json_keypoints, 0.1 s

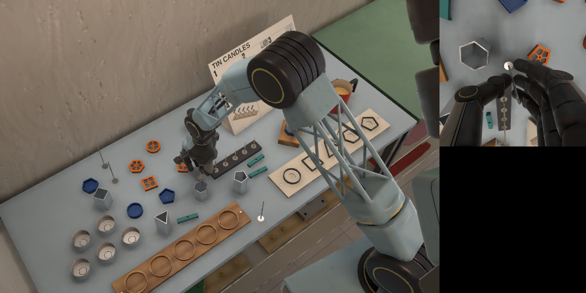R 693 213 86, 13 1 -99, 98 15 13, 0, tips 0 -13 176, 30 9 177, 0 10 179, -30 9 177. Base. Camera -69 531 1349, 52 -27 -81, -46 -89 0
{"arm": {"points": [677.3, 211.4, 205.0, 682.7, 211.7, 84.7, 702.7, 214.7, 87.3], "thumb": [0.0, -13.2, 175.6], "index": [30.3, 9.3, 176.9], "middle": [0.0, 10.4, 178.6], "ring": [-30.3, 9.2, 176.9]}, "base": [0.0, 0.0, 0.000]}

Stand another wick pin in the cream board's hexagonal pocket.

{"arm": {"points": [677.4, 204.3, 245.8, 683.0, 204.5, 125.5, 702.6, 207.4, 128.1], "thumb": [0.0, -10.0, 174.4], "index": [30.3, 9.4, 176.8], "middle": [0.0, 7.1, 177.3], "ring": [-30.3, 9.4, 176.8]}}
